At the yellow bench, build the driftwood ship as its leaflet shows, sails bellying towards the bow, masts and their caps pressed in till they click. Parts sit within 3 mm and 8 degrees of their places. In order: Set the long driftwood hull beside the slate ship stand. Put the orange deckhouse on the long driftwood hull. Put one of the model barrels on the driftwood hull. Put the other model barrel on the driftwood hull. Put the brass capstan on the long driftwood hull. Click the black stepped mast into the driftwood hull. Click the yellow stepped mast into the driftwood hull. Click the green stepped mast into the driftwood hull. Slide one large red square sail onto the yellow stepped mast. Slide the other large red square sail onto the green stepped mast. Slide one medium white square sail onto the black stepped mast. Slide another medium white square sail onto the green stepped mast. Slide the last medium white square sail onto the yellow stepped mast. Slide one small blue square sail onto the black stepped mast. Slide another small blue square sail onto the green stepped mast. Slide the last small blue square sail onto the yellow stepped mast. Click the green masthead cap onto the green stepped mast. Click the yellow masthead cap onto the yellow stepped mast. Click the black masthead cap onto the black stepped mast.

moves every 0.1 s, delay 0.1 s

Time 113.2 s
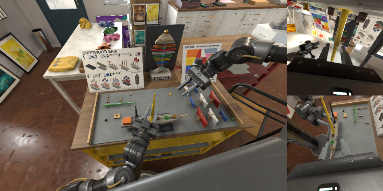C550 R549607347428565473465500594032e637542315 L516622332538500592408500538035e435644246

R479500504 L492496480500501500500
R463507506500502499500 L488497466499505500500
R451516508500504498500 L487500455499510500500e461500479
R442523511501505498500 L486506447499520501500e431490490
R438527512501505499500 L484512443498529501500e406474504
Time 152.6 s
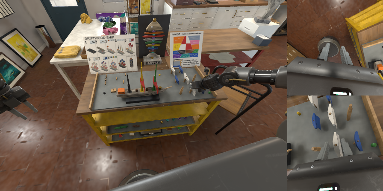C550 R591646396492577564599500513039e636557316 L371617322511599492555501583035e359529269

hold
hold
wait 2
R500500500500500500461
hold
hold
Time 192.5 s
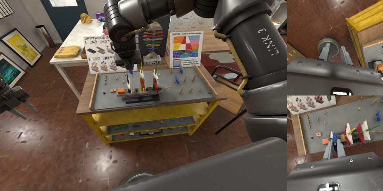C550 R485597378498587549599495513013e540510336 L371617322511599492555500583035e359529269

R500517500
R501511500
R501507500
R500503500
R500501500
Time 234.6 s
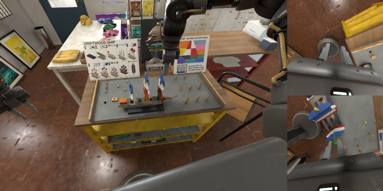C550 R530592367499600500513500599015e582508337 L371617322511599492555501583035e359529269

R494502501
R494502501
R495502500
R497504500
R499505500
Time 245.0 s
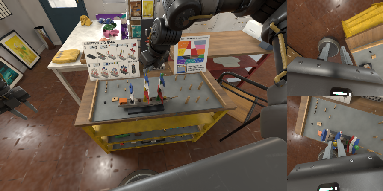C550 R506586364475591533580500560015e583512338 L371618322512599492555500583035e359529269

R496501504
R498502503
R499504502
R500506500
R500506500
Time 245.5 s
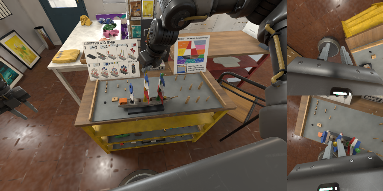C550 R505588366475591533580500560015e581513339 L371618322512599492555500583035e359529269

R501506500
R500506500
R500507499
R500507499
hold
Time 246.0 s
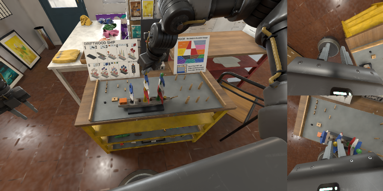C549 R505590366475591533580500560015e581515340 L371617322511599492555500583035e359530269

R500504501
R500501501
R500500501
hold
hold
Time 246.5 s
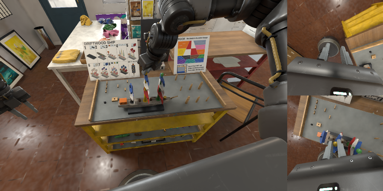C550 R505590366475591533580500560015e582514340 L371618322512599492555501583035e359529269

R500499500500500500523
hold
hold
hold
R500500499
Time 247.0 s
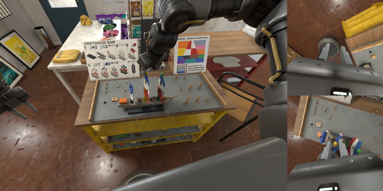C550 R505590366475591533580500560037e582514340 L371618322512599492555500583035e359529269

hold
hold
hold
R500490500e500490495 L507499506501505501503
R503479500 L515499512502510503500
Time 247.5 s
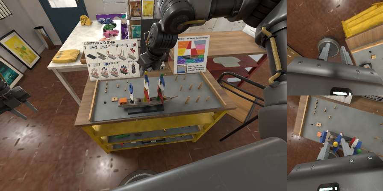C550 R505590366475591533580500560038e581514340 L371618322511599492556500583035e359529269

R514474504 L528506522505517506500
R529479509 L537515530507523507500
R546492515501501501500 L545522536509528508500
R559505519502501502500 L548525539510530507500
R565514520 L550527541511531506500e529510535
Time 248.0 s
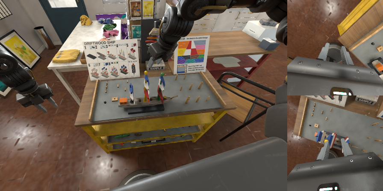C549 R518581370475591534580500560038e592510335 L387624336499600501582500558038e367530280

R565515519502501501500 L550527541512531505500
R564514519502501501500e553523478 L550528540513531504500
R564514519502501501500e550523475 L551529540513531502500
R563514520502501501500e546524474 L551528540513531501500
R564515520502501501500e541525474 L551528540513531500500
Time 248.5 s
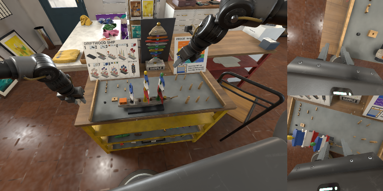C550 R551588380473589537581500559038e620522326 L413638356498598522600500507038e382537297

R564516520502501501500e535524474 L547526537512528499500e517530517
R562516519502501501500e530522476 L540524531511524498500e514533510
R557516517502501501500 L529520523508518497500e509527507
R550516515502501501500 L520516516506512497500
R536515511 L511511509504507498500
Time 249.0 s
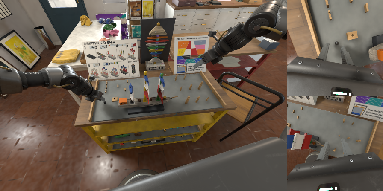C550 R583598390471587540582500558038e638536312 L434650371514592536594500465038e392553305

R523514506 L507508505502504499500
R509508503 L503506503501502500500
L501505502
hold
hold
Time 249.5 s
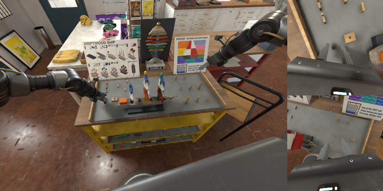C550 R590602392472587541582500557038e640538310 L436654373515592537592500461038e394555306

hold
hold
L499508500
L498516500500501499500
L498520499
L499516500
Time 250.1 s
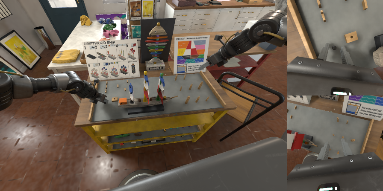C550 R589601392472587541582500557038e640538310 L435658373516591537592499461038e394559306

L500510500
hold
hold
hold
hold
L500500499501500500462
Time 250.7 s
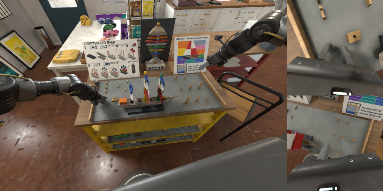C550 R589601392472587541582500557038e640538310 L435661373517591537592499461038e394561306

hold
hold
hold
hold
hold
L500495500
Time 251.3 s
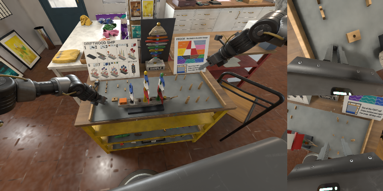C550 R589602392472587541582500557038e640538310 L435661373517591538592500461015e394561305

L500486500
L502474498
L507463493
R500500499 L515456484499500500500
L524453474
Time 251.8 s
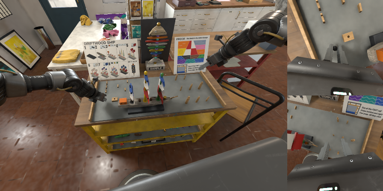C550 R589602392472587541582500557038e640538310 L438647370517591538592500461015e391551304

L532454468e501463498
L537456467e509463501
L540457472
L543456479
L546456489
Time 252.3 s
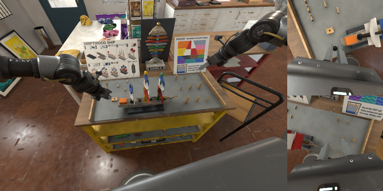C550 R589602392472587541582500557038e640538310 L454627357517591538592500461015e393537304

L549456498
L547461505
L542466508
L533475508e534481504
L524482507e527485502
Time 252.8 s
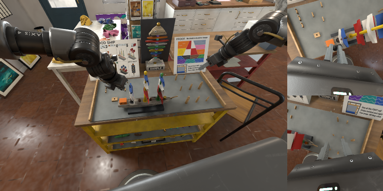C550 R589602391472587541582500557038e640538310 L477606358516591537592500461015e414521308

L517490505e519493502
L512495503e512500503
L507500502
L503502501
L501503500
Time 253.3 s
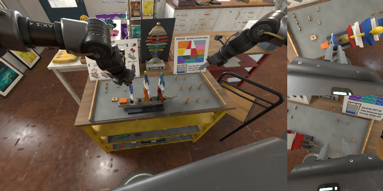C550 R589602391472587541582500557038e640538310 L483604359516591537592500461015e419519309

hold
hold
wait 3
L500500501
L501501503
L502501505
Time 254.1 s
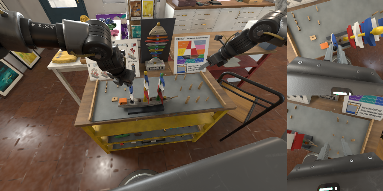C550 R589602391472587541582500557038e640538310 L484605360516591537592500461015e420520309

L502501506
L502501506
L502502505
L502502505
L501503504
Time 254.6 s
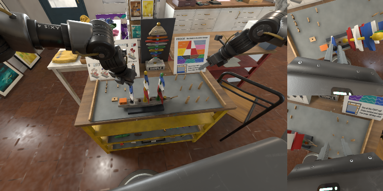C550 R589602391472587541582500557038e640538310 L485606363516591537592500461015e422521310

L500504502
L500505501
L500506500
L500506500
L500506499
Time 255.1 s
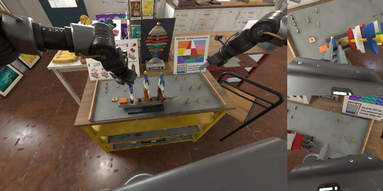C550 R589602391472587541582500557038e640538310 L485608363516591537592499461015e422523311

L500506500
L500506500
L499507500
L499505500
L499501500499500501500
